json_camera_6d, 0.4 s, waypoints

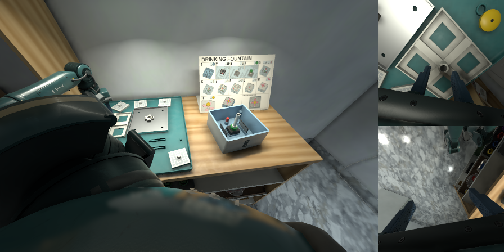R 396 178 53, 0 70 71, -73 -49 48, 110. L -404 -53 613, 1 70 71, -79 44 -42, 42. Base. Head 43 46. Camera 483, 0 -70 -71
{"right": {"position": [0.396, 0.178, 0.053], "rotation": [-0.688, 0.519, -0.508, -0.726, -0.492, 0.481], "gripper": 0.110}, "left": {"position": [-0.404, -0.053, 0.613], "rotation": [0.609, 0.561, -0.561, -0.793, 0.438, -0.423], "gripper": 0.042}, "base": [0.000, 0.000, 0.000], "head": [0.757, 0.795]}

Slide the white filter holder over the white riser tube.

{"right": {"position": [0.396, 0.178, 0.053], "rotation": [-0.688, 0.519, -0.508, -0.726, -0.492, 0.481], "gripper": 0.110}, "left": {"position": [-0.413, -0.047, 0.621], "rotation": [0.607, 0.567, -0.556, -0.795, 0.431, -0.428], "gripper": 0.042}, "base": [0.000, 0.000, 0.000], "head": [0.757, 0.795]}
